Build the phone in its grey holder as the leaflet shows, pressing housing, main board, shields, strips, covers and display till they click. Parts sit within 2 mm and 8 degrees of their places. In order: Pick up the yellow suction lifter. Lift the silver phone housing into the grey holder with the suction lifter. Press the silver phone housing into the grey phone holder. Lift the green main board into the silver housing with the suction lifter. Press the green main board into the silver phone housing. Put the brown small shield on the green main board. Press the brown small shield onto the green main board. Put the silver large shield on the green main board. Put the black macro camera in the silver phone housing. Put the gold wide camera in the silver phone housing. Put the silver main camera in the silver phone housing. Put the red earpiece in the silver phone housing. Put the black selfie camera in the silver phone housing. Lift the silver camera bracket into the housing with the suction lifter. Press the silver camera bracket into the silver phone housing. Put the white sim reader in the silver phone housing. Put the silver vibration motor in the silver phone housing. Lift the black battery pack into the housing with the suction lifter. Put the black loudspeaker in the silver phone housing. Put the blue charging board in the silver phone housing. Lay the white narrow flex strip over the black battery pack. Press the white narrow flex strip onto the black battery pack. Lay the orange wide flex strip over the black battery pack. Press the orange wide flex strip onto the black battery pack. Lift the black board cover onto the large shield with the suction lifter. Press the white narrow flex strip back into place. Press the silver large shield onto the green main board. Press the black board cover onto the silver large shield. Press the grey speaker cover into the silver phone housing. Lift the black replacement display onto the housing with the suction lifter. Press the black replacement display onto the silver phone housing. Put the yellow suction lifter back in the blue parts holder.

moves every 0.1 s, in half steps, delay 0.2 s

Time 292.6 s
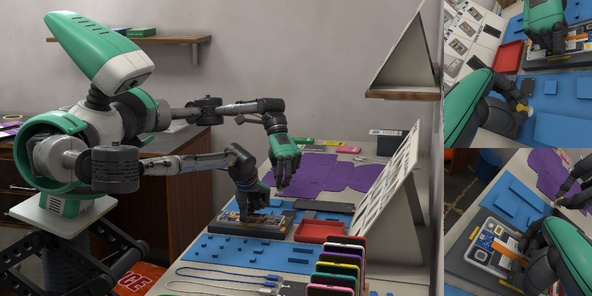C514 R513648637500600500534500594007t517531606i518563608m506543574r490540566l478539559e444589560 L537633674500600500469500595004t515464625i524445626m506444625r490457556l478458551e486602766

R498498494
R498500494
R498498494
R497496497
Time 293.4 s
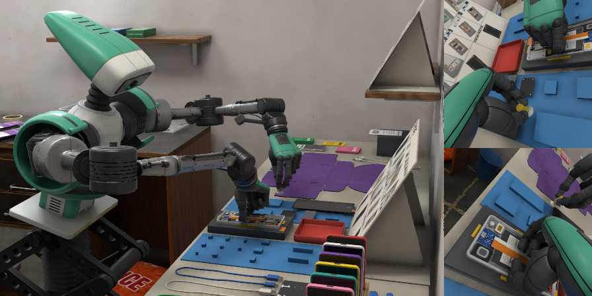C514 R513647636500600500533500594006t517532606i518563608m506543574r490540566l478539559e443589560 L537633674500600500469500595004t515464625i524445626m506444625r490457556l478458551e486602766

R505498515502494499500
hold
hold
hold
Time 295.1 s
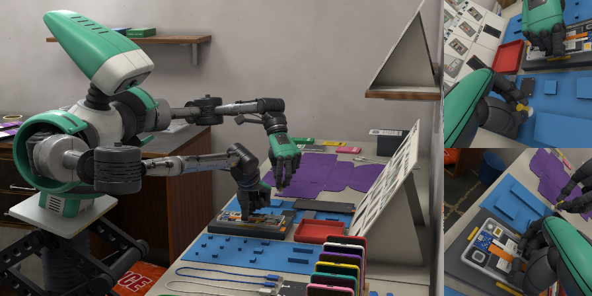C514 R514648639501600502529498596005t517532605i518563608m506543574r490540566l478539559e445589561 L537634674500600500469500595004t515463625i524444626m505444626r490457556l478458551e486602766

Rt501498502
hold
Rt501497503
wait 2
Rt501497503 Lt501490497i498508497m501505498
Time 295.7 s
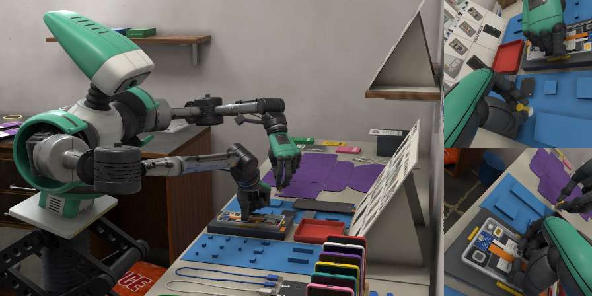C514 R514648639501600502529498596005t517532605i518563608m506543574r490540566l478539559e445590561 L537633674500600500469500595004t515463625i524444626m505444626r490457556l478458551e486602766

Rt501497503
hold
R499506498t501497504
hold
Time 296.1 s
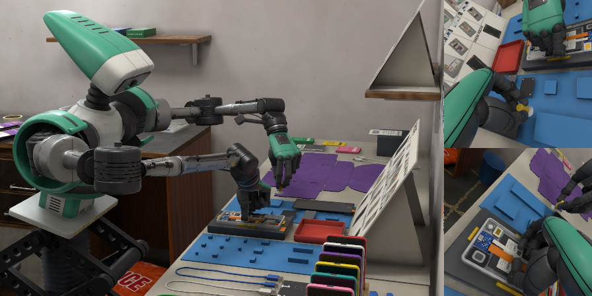C514 R514648639501600502529498596006t517532606i518563608m506543574r490540566l478539559e445590561 L537633674500600500469500595004t515464625i525445626m506444626r490457556l478458551e486602766

Rt501496504
R497506499
hold
Rt501495503
hold
hold
Rt501494503
R499508496
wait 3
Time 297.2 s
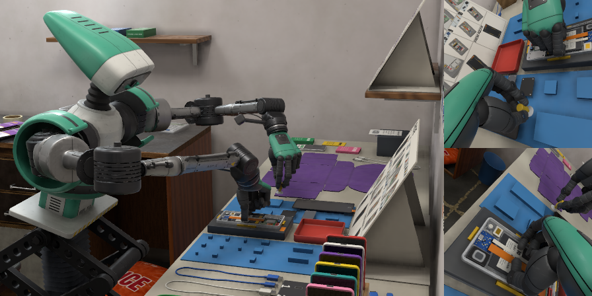C514 R514648638501600502529498596006t518532606i518563608m506543574r490540566l478539559e445590561 L537633675500600500469500595004t515464625i525445626m506444626r490457556l478458551e486602766

R499508496
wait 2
R499500498
R499494498t500494503
R499488498t500495502
R500486500
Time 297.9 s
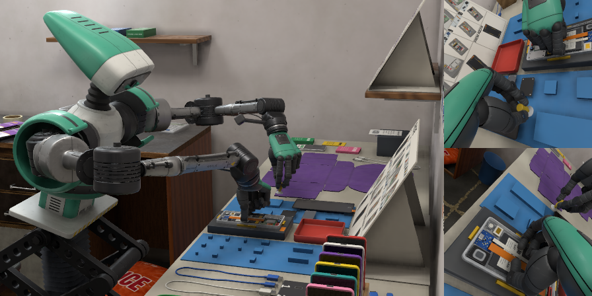C514 R514647638500600501529498596009t518529608i518563608m506543574r490540566l478539559e445589561 L537634674500600500469500595004t515464625i525445626m506444626r490457556l478458551e486602766

R500490500t500502499
Rt500504498
Rt500504498
hold
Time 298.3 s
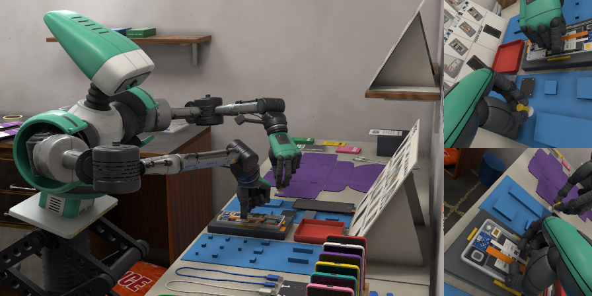C514 R514646638501600502529498596009t518528608i518563608m506543574r490540566l478539559e445589561 L537633674500600500469500595004t515464625i525445626m506444626r490457556l478458551e486602766

R496500501t500502499
R479502500498502501500
R463504501498506501500
R461504502498506501500
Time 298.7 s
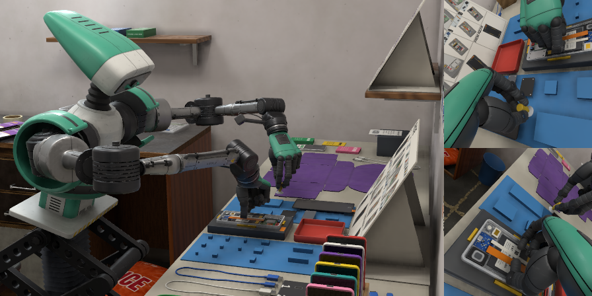C514 R512646638500600501530499595006t518532606i518563608m506543574r490540566l478539559e444589560 L537634674500600500469500595004t515464625i525445626m506444626r490457556l478458551e486602766

R468504500498504501500
R483508499
R494510502500502500500
R501506502
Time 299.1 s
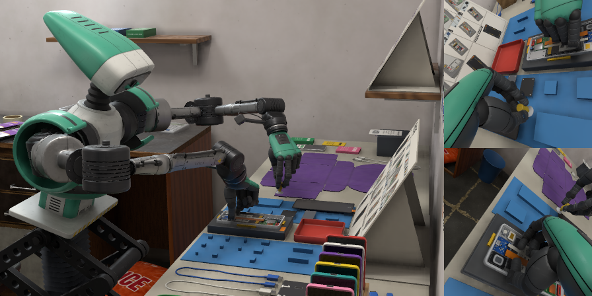C514 R506647638500600500533500594006t518532606i518563608m506543574r490540566l478539559e440588557 L537633674500600500469500595004t515464625i525445626m506444626r490457556l478458551e486602766

R501500502500500500500
R501500504
R501500504
R501500504e503492503
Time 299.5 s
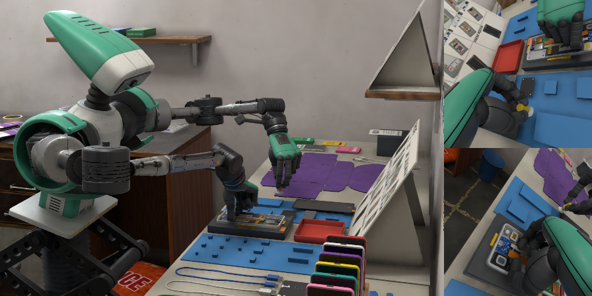C514 R506648638500600500533500594006t518532606i518562608m506543574r490540566l478539559e440588557 L537633674500600500469500595004t515464625i525445626m506444626r490457556l478458551e486602766

hold
R501500504
hold
hold
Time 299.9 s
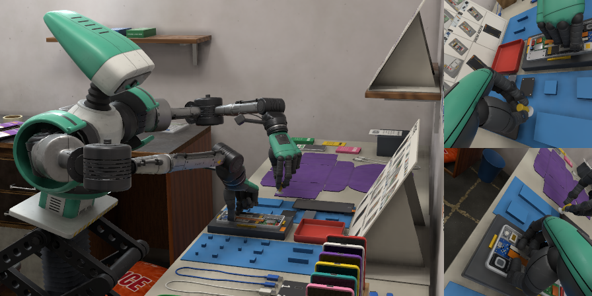C514 R506648639500600500533500594006t518532606i518562608m506543574r490540566l478539559e441587558 L537633674500600500469500595004t515464625i525445626m506444626r490457556l478458551e486602766

hold
R497498499
R497498497
R499494496
R501490497
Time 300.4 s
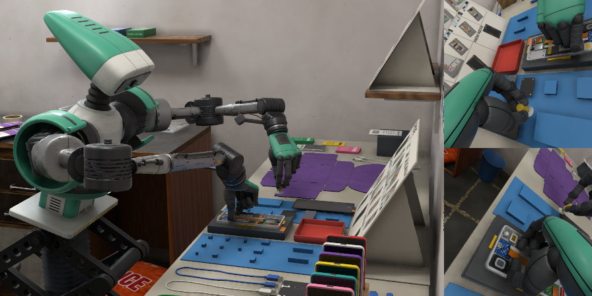C514 R506648639500600500533500594006t518532606i518563608m506543574r490540566l478539559e441587558 L537633674500600500469500595004t515464625i525445626m506444626r490457556l478458551e486602766

R513490500500498500500
R528494502502496499500
R536496501502494499500
R536498501502494499500
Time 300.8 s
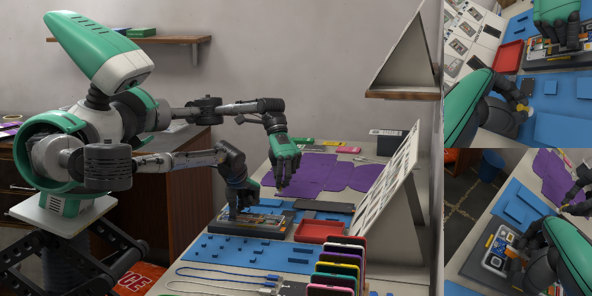C514 R509646639501600501532499595006t518532606i518563608m506543574r490540566l478539559e442588559 L537633674500600500469500595004t515464625i525445626m506444626r490457556l478458551e486602766

R523498501
hold
hold
hold
